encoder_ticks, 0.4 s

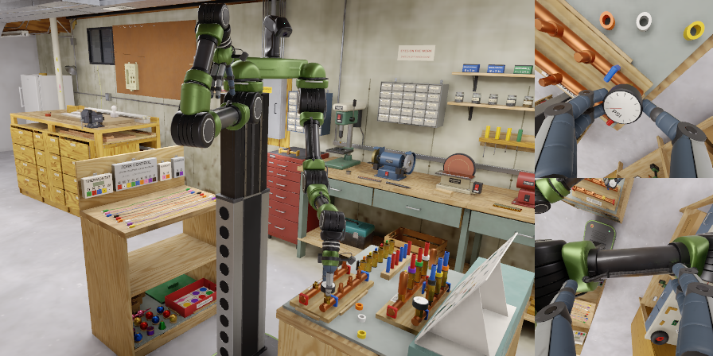R joints 69 80 130 1 110 -1, 143 -381 1643, 0 0 -100, 39 -92 0, 126, tips 0 -75 146, 12 74 147, -12 74 147. L joints -46 26 64 6 -59 168, 477 -198 988, -8 14 -99, 55 -82 -16, 43, tips 0 31 145, 12 -29 147, -12 -29 146. Torso joints 839. Base. Camera 1121 -1327 1733, -61 74 -27, 76 64 3
2829,2955,3529,2056,3301,2037,126,0,-75,146,12,74,147,-12,74,147,1525,2344,2773,2115,1372,3957,43,0,31,145,12,-29,147,-12,-29,146,839,0,0,2048

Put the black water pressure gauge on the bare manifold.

2827,2954,3528,2055,3302,2038,126,0,-75,146,12,74,147,-12,74,147,1525,2346,2753,2117,1391,3953,29,0,15,141,12,-15,143,-12,-16,143,839,0,0,2048
